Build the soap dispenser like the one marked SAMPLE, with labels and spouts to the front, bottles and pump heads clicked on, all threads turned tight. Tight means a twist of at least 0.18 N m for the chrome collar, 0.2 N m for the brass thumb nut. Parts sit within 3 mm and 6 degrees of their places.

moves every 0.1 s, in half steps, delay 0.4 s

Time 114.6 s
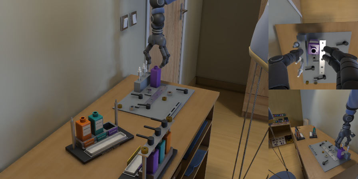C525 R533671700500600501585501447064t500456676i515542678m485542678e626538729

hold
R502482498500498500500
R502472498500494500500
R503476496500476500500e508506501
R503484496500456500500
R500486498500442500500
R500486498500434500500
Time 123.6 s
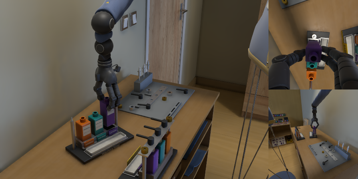C525 R471670565501600500569499428041t500468676i515532678m485532678e516534649

hold
hold
hold
R502498498
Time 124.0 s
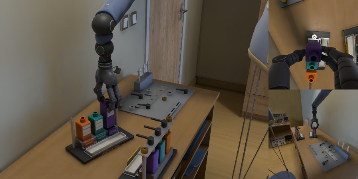C525 R471671565501600500569499428041t500468676i515532678m485532678e516535649

R502500498500500502500
R502502498
R502506500
R502508498
R502508498
R502506498
R502506498
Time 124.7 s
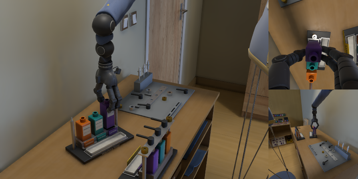C525 R471671565500600500569500428041t500468676i515532678m485532678e516535650

R502508498
R502508498
R502506498
R502506498
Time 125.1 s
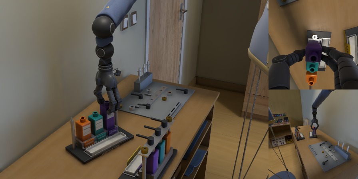C525 R471674565500600500569500428041t500468676i515532678m485532678e516537649

R502508498
R502508498
R502508498
R502508498
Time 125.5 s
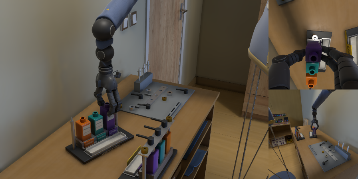C525 R471676565500600500569500428041t500468676i515532678m485532678e516538649

R502508498
R502508498
R502506498
R502506498t500531488i500473491
